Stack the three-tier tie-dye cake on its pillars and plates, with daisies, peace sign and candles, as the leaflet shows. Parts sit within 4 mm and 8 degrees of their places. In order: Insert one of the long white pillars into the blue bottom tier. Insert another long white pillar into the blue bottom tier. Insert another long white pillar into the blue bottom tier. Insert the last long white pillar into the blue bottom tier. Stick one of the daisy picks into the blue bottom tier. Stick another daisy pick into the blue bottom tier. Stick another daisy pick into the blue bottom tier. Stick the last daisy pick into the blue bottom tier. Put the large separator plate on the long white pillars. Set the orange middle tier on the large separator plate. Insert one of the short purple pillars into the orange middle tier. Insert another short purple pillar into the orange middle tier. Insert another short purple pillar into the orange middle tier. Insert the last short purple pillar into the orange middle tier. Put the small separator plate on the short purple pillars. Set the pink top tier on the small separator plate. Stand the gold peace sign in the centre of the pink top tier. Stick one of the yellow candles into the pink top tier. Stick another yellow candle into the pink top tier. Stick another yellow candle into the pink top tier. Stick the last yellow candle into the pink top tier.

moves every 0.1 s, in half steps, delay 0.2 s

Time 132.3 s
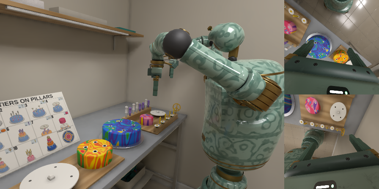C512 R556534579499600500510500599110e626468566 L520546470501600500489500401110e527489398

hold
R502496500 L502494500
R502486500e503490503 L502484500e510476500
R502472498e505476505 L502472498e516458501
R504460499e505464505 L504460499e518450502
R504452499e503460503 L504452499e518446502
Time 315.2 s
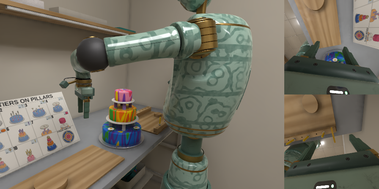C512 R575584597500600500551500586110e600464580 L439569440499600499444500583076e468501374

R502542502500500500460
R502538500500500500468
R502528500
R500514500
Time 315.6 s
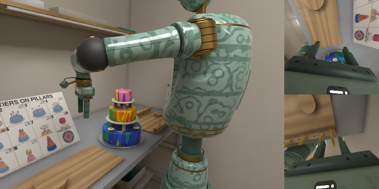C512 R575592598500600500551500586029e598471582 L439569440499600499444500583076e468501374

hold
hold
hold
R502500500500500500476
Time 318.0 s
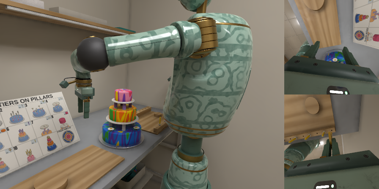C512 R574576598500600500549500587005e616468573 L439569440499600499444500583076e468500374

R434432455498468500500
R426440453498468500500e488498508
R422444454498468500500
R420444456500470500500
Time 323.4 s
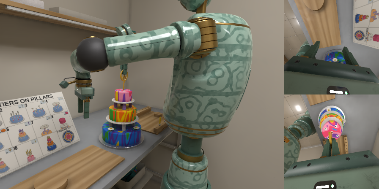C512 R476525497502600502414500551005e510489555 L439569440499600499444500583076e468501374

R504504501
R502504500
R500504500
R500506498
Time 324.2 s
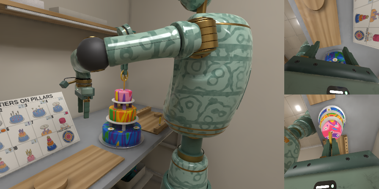C512 R476525497502600502414500551005e511489555 L439569440499600499444500583076e468501374

hold
hold
hold
hold
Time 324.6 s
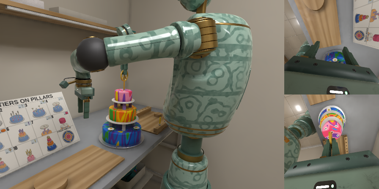C512 R476525497502600502414500551005e511489556 L439569440499600499444500583076e468501374

R500496500
R502494500
R500496500
hold
R500500500
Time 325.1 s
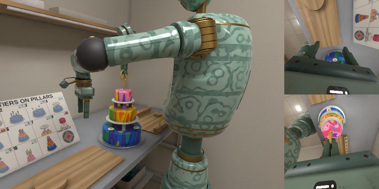C512 R476525497502600502414500551005e511489556 L439569440499600499444500583076e468501374

R500504500
R500504500500500502500
R500504500
R502506500
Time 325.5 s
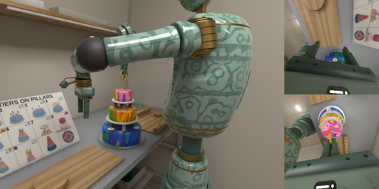C512 R476525497502600502414500551005e511489556 L439569440499600499444500583076e468501374

R502508500
R502508500
R500510500
R500510500
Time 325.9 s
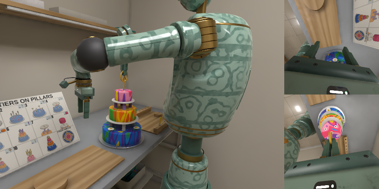C512 R476527497501600502414500551005e511490556 L439569440499600499444500583076e468501374

R502510498
R502510498
R502510500
R502510500
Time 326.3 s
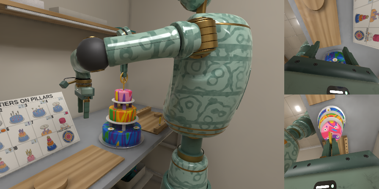C512 R476529497501600502414500551005e511492556 L439569440499600499444500583076e468501374

R500512500
R500510498
R500508498
R502506500
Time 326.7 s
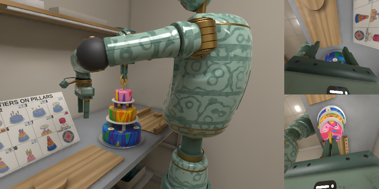C512 R476532497501600502414500551005e512494556 L439569440499600499444500583076e468501374

hold
hold
hold
R500500500500500500519
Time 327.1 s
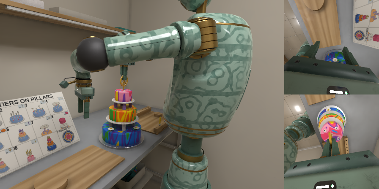C512 R476533497501600502414500551005e512495556 L439569440499600499444500583076e468501374

hold
hold
R502500498
R502494498
R502484500
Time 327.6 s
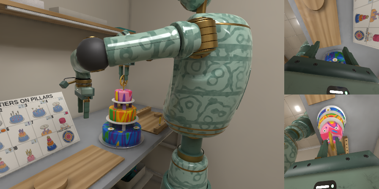C512 R476533498501600502414500551024e512495556 L439569440499600499444500583076e468501374

R500474500
R500466500e495476497
R507456504500504500500e499466504
R518442512500510500500e509448516
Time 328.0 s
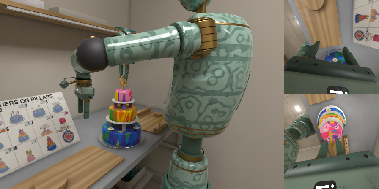C512 R476530497501600502414500551024e511493556 L439569440499600499444500583076e468501374

R535446528500520500500e524448532
R551462546500530500500
R559486558500534498500
R556510563500536498500
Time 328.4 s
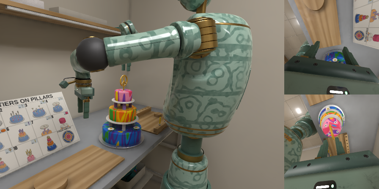C512 R480519500500600502419499558024e514483560 L439569440499600499444500583076e468501374

R549534564500536500500
R540552560500536500500
R531564554500536498500e559546538
R526570549500536500500
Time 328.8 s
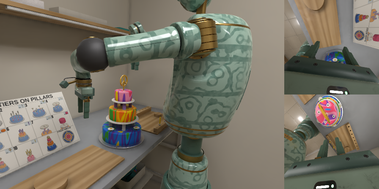C512 R491521513500600502437499577024e527482572 L439569440499600499444500583076e468501374

R522574540500536500500
R521578533500536500500
R522582529500536500500
R527582524500536502500
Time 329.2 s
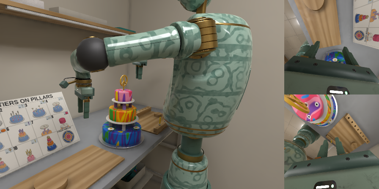C512 R497536524501600501460499592024e540491579 L439569440499600499444500583076e468501374

R530580521500536502500
R535578516498536502500
R540576513498536502500
R545574510500534502500
